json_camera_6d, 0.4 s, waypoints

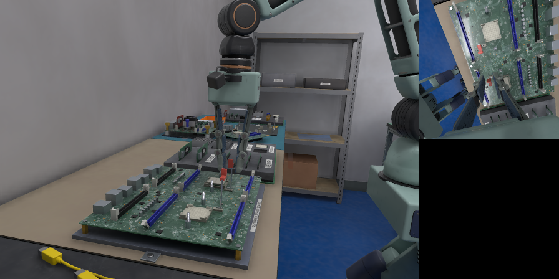R 44 44 649, -4 98 21, -97 -9 23, 24. Base. Camera 252, 3 -98 -21
{"arm": {"position": [0.044, 0.044, 0.649], "rotation": [-0.239, 0.200, -0.950, -0.970, -0.086, 0.226], "gripper": 0.024}, "base": [0.000, 0.000, 0.000]}

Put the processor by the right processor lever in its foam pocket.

{"arm": {"position": [0.046, 0.043, 0.655], "rotation": [-0.235, 0.196, -0.952, -0.971, -0.080, 0.224], "gripper": 0.045}, "base": [0.000, 0.000, 0.000]}
